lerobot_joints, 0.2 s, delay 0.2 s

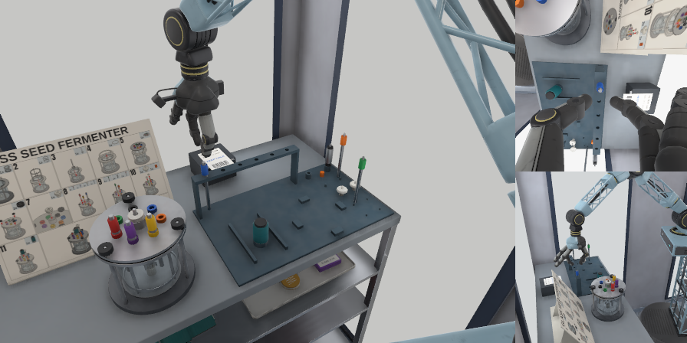R joints -7 46 25 85 -23 52 19, 773 307 241, 4 2 -100, 94 34 4, 31, tips 0 -28 176, 30 123 158, 0 26 178, -30 124 157. Torso joints 647. Camera 2 285 690, 81 -12 -58, -16 -99 -1
{"j1.pos": -7.1, "j2.pos": 46.1, "j3.pos": 25.1, "j4.pos": 84.6, "j5.pos": -22.5, "j6.pos": 51.9, "j7.pos": 18.6, "grip.pos": 20, "thumb_x.pos": 0.0, "thumb_y.pos": -28.0, "thumb_z.pos": 176.0, "index_x.pos": 30.3, "index_y.pos": 123.4, "index_z.pos": 158.3, "middle_x.pos": 0.0, "middle_y.pos": 25.9, "middle_z.pos": 178.0, "ring_x.pos": -30.3, "ring_y.pos": 124.3, "ring_z.pos": 156.8, "t1.pos": 647.0}

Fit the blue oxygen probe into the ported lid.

{"j1.pos": -7.8, "j2.pos": 47.6, "j3.pos": 24.1, "j4.pos": 85.2, "j5.pos": -23.3, "j6.pos": 49.4, "j7.pos": 19.2, "grip.pos": 20, "thumb_x.pos": 0.0, "thumb_y.pos": -28.2, "thumb_z.pos": 175.9, "index_x.pos": 30.3, "index_y.pos": 125.7, "index_z.pos": 156.3, "middle_x.pos": 0.0, "middle_y.pos": 26.0, "middle_z.pos": 177.9, "ring_x.pos": -30.3, "ring_y.pos": 124.4, "ring_z.pos": 156.7, "t1.pos": 647.1}
